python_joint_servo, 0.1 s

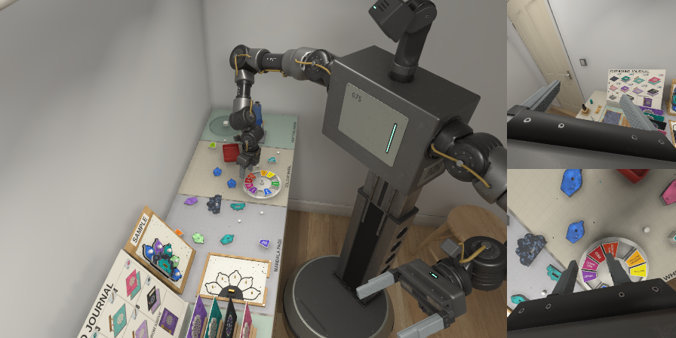R joints 32 76 -87 120 -43 -43 7, 247 -463 85, 9 -11 -99, -94 -34 -4, 52. L joints 10 80 7 137 -33 -31 -103, 534 393 588, 96 -22 -15, -27 -86 -44, 110. Torso joints 926. Base. Camera 881 508 1199, -41 -60 -69, -82 57 0
right.servo_j([0.563, 1.321, -1.517, 2.087, -0.747, -0.746, 0.129])
right.gripper.move(0.052)
left.servo_j([0.182, 1.404, 0.127, 2.389, -0.577, -0.548, -1.806])
left.gripper.move(0.110)
torso.move(0.926)
base.move(0.000, 0.000, 0.000)

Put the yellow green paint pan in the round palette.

right.servo_j([0.504, 1.415, -1.527, 2.048, -0.569, -0.799, -0.112])
left.servo_j([0.192, 1.406, 0.114, 2.386, -0.575, -0.548, -1.807])
